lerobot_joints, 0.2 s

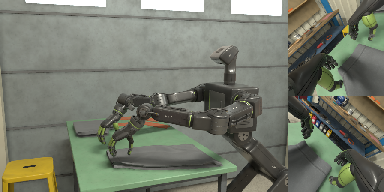R joints 81 2 -63 42 54 -64 24, 699 -1 892, -2 7 -100, 97 25 0, 48, tips 15 15 124, 21 78 125, 4 78 125, -13 79 121, -28 81 110. L joints 84 32 -77 63 77 -59 15, 674 177 895, -2 -9 -100, -95 31 -1, 48, tips 15 -16 124, 21 -78 125, 4 -79 125, -12 -79 122, -28 -81 109. Torso joints 321. Base. Camera 899 1313 1329, -27 -95 -16, -96 28 0
{"right_j1.pos": 81.5, "right_j2.pos": 1.9, "right_j3.pos": -63.2, "right_j4.pos": 42.1, "right_j5.pos": 54.0, "right_j6.pos": -64.5, "right_j7.pos": 23.7, "right_grip.pos": 50, "right_thumb_x.pos": 14.6, "right_thumb_y.pos": 15.1, "right_thumb_z.pos": 124.3, "right_index_x.pos": 21.1, "right_index_y.pos": 78.3, "right_index_z.pos": 125.2, "right_middle_x.pos": 3.8, "right_middle_y.pos": 78.1, "right_middle_z.pos": 125.2, "right_ring_x.pos": -12.5, "right_ring_y.pos": 78.7, "right_ring_z.pos": 121.4, "right_little_x.pos": -28.0, "right_little_y.pos": 80.9, "right_little_z.pos": 109.6, "left_j1.pos": 84.4, "left_j2.pos": 31.9, "left_j3.pos": -76.6, "left_j4.pos": 63.5, "left_j5.pos": 76.8, "left_j6.pos": -59.5, "left_j7.pos": 15.0, "left_grip.pos": 50, "left_thumb_x.pos": 15.3, "left_thumb_y.pos": -15.6, "left_thumb_z.pos": 124.4, "left_index_x.pos": 21.0, "left_index_y.pos": -77.8, "left_index_z.pos": 125.2, "left_middle_x.pos": 3.7, "left_middle_y.pos": -78.5, "left_middle_z.pos": 125.1, "left_ring_x.pos": -12.5, "left_ring_y.pos": -78.7, "left_ring_z.pos": 121.6, "left_little_x.pos": -28.0, "left_little_y.pos": -81.2, "left_little_z.pos": 109.4, "t1.pos": 321.4, "forward.pos": 0.0, "left.pos": 0.0, "turn_left.pos": 0.0}

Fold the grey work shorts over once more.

{"right_j1.pos": 80.5, "right_j2.pos": 1.5, "right_j3.pos": -63.1, "right_j4.pos": 42.1, "right_j5.pos": 53.7, "right_j6.pos": -63.7, "right_j7.pos": 24.9, "right_grip.pos": 50, "right_thumb_x.pos": 14.7, "right_thumb_y.pos": 14.9, "right_thumb_z.pos": 124.3, "right_index_x.pos": 21.1, "right_index_y.pos": 77.6, "right_index_z.pos": 125.3, "right_middle_x.pos": 3.8, "right_middle_y.pos": 78.2, "right_middle_z.pos": 125.1, "right_ring_x.pos": -12.5, "right_ring_y.pos": 79.2, "right_ring_z.pos": 121.4, "right_little_x.pos": -28.0, "right_little_y.pos": 81.1, "right_little_z.pos": 109.5, "left_j1.pos": 83.8, "left_j2.pos": 29.6, "left_j3.pos": -77.5, "left_j4.pos": 60.7, "left_j5.pos": 73.9, "left_j6.pos": -58.3, "left_j7.pos": 19.3, "left_grip.pos": 50, "left_thumb_x.pos": 15.5, "left_thumb_y.pos": -15.3, "left_thumb_z.pos": 124.4, "left_index_x.pos": 20.9, "left_index_y.pos": -78.0, "left_index_z.pos": 125.2, "left_middle_x.pos": 3.8, "left_middle_y.pos": -78.0, "left_middle_z.pos": 125.1, "left_ring_x.pos": -12.5, "left_ring_y.pos": -79.2, "left_ring_z.pos": 121.6, "left_little_x.pos": -28.0, "left_little_y.pos": -81.3, "left_little_z.pos": 109.4, "t1.pos": 321.4, "forward.pos": 0.0, "left.pos": 0.0, "turn_left.pos": 0.0}
